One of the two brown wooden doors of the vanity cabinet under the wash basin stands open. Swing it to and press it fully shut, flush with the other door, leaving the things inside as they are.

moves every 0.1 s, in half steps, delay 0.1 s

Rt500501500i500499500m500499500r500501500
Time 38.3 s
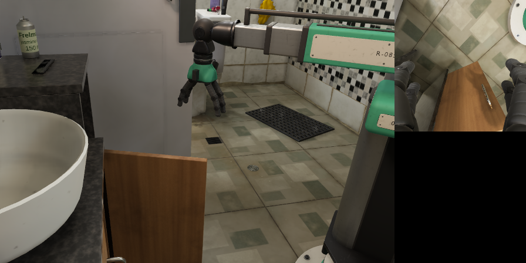C527 R503606507500600500585500448126t518426647i518574647m482574647r482426647e526545497

R498500494499502501500t500505500i500495500m500495500r500505500
R495500486494508505500
R494500476490514509500t500504500i500496500m500496500r500504500
R494498466487518512500t500503500i500496500m500496500r500504500
R493494458485520513500t500503500i500496500m500496500r500504500
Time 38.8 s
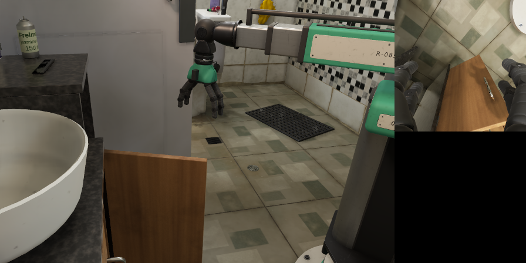C527 R501606501493600493580501440119t518432647i518567647m482567647r482433647e528545495

R490492455484522515500t500503500i500496500m500496500r500504500
R489492454481524514500t500503500i500496500m500496500r500504500
R489490454478524514500t500503500i500496500m500496500r500504500
R489486454478522514500t500503500i500496500m500496500r500504500
R489484454479520513500t500503500i500496500m500496500r500504500
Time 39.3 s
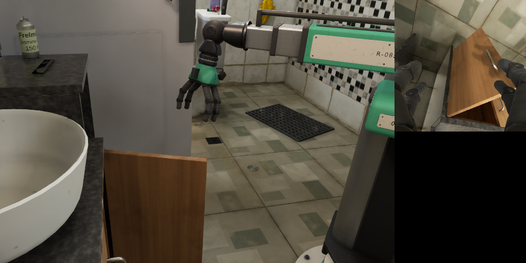C527 R498604489479596480566499425109t518437647i518561647m482561647r482439647e533545492

R489482454478522511500t500503500i500496500m500496500r500504500
R490480455475522511500t500503500i500496500m500496500r500504500
R491478454475520511500t500503500i500496500m500496500r500504500
R489476454475520511500t500503500i500496500m500496500r500504500
R489474454474520510500t500503500i500496500m500496500r500504500
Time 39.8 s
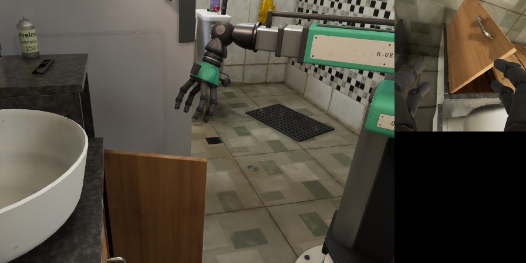C527 R494597475462585464549486414097t518442647i518555647m482555647r482445647e541545487

R489472454473520508500t500504500i500496500m500496500r500504500
R490472455474518507500t500504500i500496500m500496500r500504500
R491472460476516506500t500504500i500496500m500496500r500504500
R492476467480512504500t500503500i500496500m500496500r500504500
R494482476486508505500t500503500i500496500m500496500r500504500
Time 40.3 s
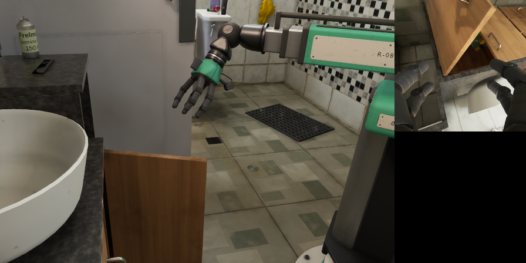C527 R491590463451573453536468412086t518448647i518550647m482550647r482450647e545545483

R495488486491504502500t500504500i500496500m500496500r500504500
R499494496496502501500t500504500i500496500m500496500r500504500
Rt500504500i500496500m500496500r500504500
Rt500503500i500496500m500496500r500504500
R500500500t500503500i500495500m500495500r500505500
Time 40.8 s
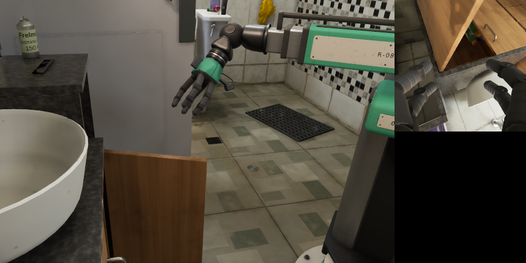C527 R491588461448571451534465413075t518453647i518544647m482544647r482456647e546545482

Rt500503500i500495500m500495500r500505500
Rt500504500i500495500m500495500r500505500
Rt500504500i500495500m500495500r500505500
Rt500504500i500495500m500495500r500505500
Rt500505500i500495500m500495500r500505500
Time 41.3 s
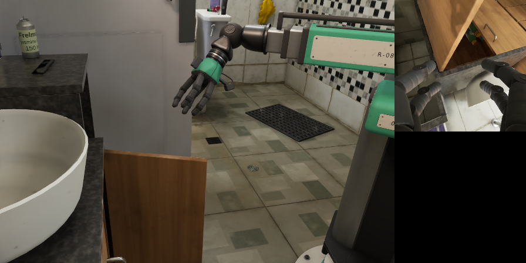C527 R491588461448571451534465413063t518459647i518537647m482537647r482463647e546545482

R500506500t500505500i500495500m500495500r500505500
R500518500t500505500i500495500m500495500r500505500e500516500
R500530500t500505500i500494500m500494500r500506500e500530500
R500540500t500505500i500494500m500494500r500506500e499538499
R500550500t500505500i500494500m500494500r500506500e497542497
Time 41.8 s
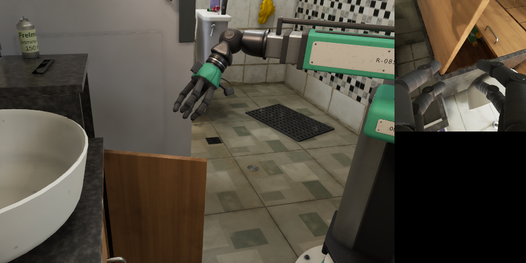C527 R491593461449571451534465413049t518465647i518531647m482531647r482470647e546548482

R500558500t500506500i500494500m500494500r500506500e496544496
R500552500t500506500i500494500m500494500r500506500e497542497
R500550500t500506500i500494500m500494500r500506500e499542499
R500550500t500506500i500494500m500494500r500506500e500542500
R500552500t500506500i500494500m500494500r500506500e499542499
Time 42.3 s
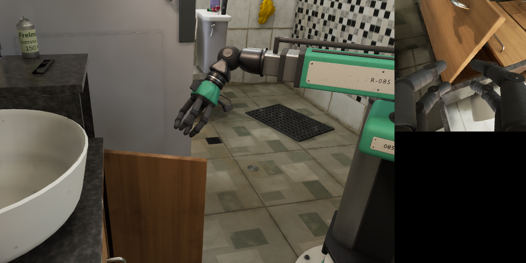C527 R491608461449572452534465412030t518475647i518521647m482521647r482479647e545563481

R500550500t500506500i500494500m500494500r500506500e500542500
R500550500t500506500i500494500m500494500r500506500e500542500
R500550500t500506500i500494500m500494500r500506500e500542500
R500550500t500506500i500494500m500494500r500506500e500542500
R500550500t500506500i500494500m500494500r500506500e500542500
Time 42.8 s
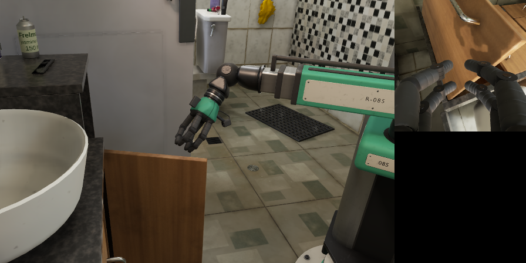C527 R491620461449572452534465412012t518485647i518513647m482513647r482487647e545576481

R500550500t500506500i500494500m500494500r500506500e500542500
R500548500t500506499i500494499m500494499r500506499e500542500
R500542500t500506499i500495499m500495499r500505499e503542503
R500530500t500505500e504534504
R500514500t500501500i500499499m500498499r500502499e501518501
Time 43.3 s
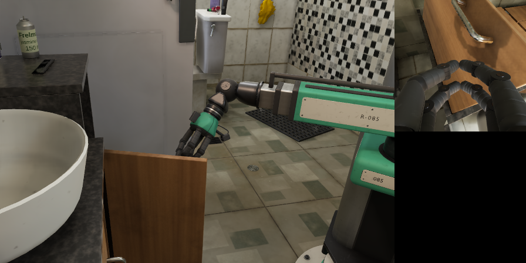C527 R491631461449571451534465413000t518493647i518506647m482507647r482493647e546588482

Rt500509495i500484492m500484492r500516492
Rt500503498i500493497m500492497r500508497
Rm500493498r500507498
Rt500503499
Rm500494497r500506497
R501500492501500501500t500503499i500495498m500494497r500506497
R504500478503502503500
R505500463504502504500
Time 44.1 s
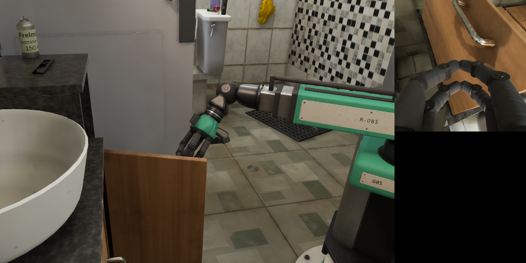C527 R491631459448571452534466413000t518492647i518505646m482506647r482494647e547588479

R504500454505502503500
R502500448507504505500m500495497r500505497
R499500442507504505500
R496500432507504505500
R490498426508504506500m500495498r500505498
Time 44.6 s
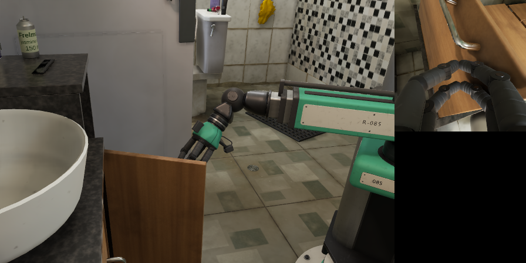C527 R491632445444571458533472410000t518492647i518505646m482506646r482494646e550588464

R482498422509504508500t500502498
R476500425509504508500
R472500426510504505500m500496498
R465500427510506505500i500496498
R459498429510506505500t500503499r500505498
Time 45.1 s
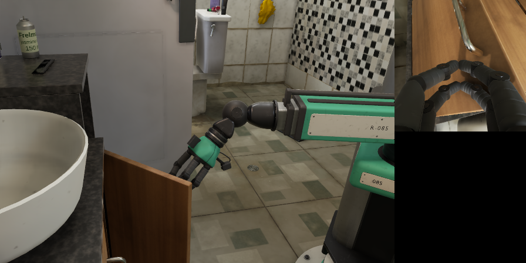C527 R485632424438571467530483406000t518492646i518504646m482506646r482494646e547588442

R455498433510504505500
R450498437510504505500r500504498
R447500443510504505500
R444500448510504505500
R440500454508504503500
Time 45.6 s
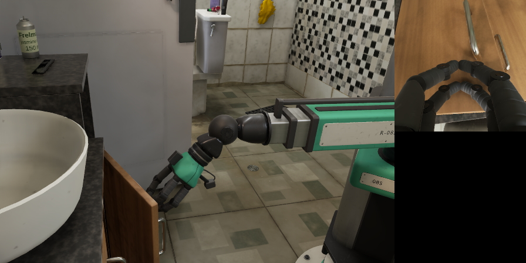C527 R471632407433571477526493404000t518492646i518505646m482506646r482494646e535588424

R443500460508504503500
R451500469507502502500
R459500478504502502500
R465498485
R472498487t500502499
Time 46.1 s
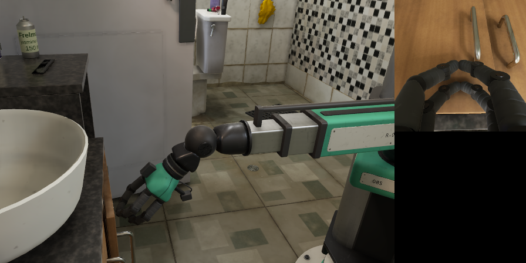C527 R457632398431571484523500403000t518492646i518505646m482506646r482494646e523588414

R479500492
R485500495m500497498
R486500496i500497499
Rr500503499
R486498496
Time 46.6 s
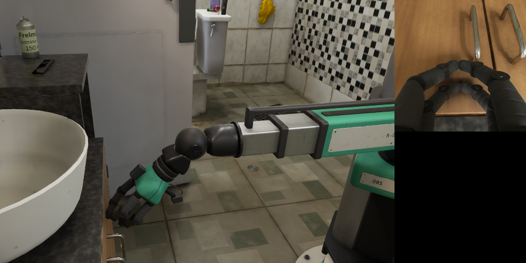C527 R454632397432571484523500403000t518492646i518505646m482507645r482494645e520588413

Rr500503499
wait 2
R499498499
R515498502
R547500511
R580500520
R596500524t500495502i500504502m500504502r500495502
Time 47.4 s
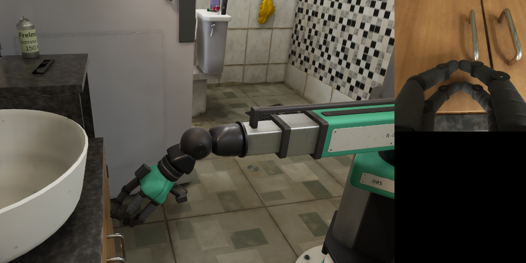C527 R461631398431571483523500403000t518492646i518505646m482507645r482493645e530588415

R599500525t500469507i500533507m500533508r500467508
R584500519t500444504i500562503m500562504r500441504
R561502515t500444498i500564498m500563498r500437498
R535502509r500458493
R514500504t500484495i500519494m500518494
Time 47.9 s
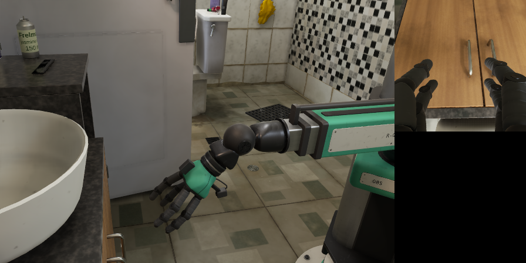C527 R482631404431570483523500403099t518442652i518556653m482558653r482443653e548588420

Rt500494498m500505498
Ri500501499m500501499r500499499
hold
Rm500499500
hold
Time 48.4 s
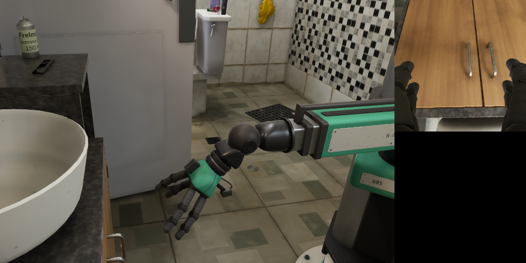C527 R483631404431571483523500403126t518425647i518574647m482575647r482425647e550588420

Rt500501500m500499500r500501500
hold
hold
hold
hold
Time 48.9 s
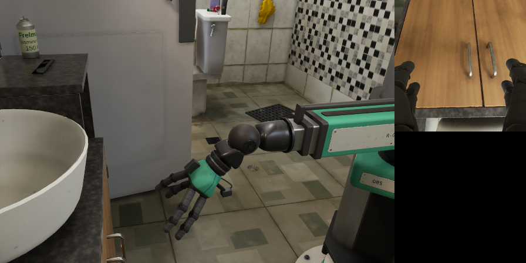C527 R483631404431571483523500403126t518426647i518574647m482574647r482426647e550588420

hold
hold
hold
hold
hold
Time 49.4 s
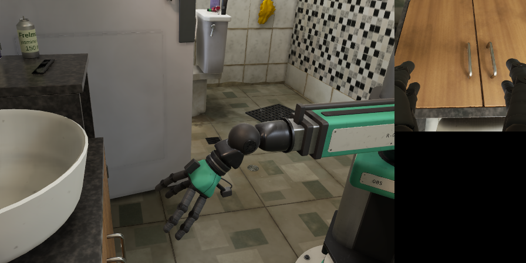C527 R483631404431571483523500403126t518426647i518574647m482574647r482426647e550588420

done
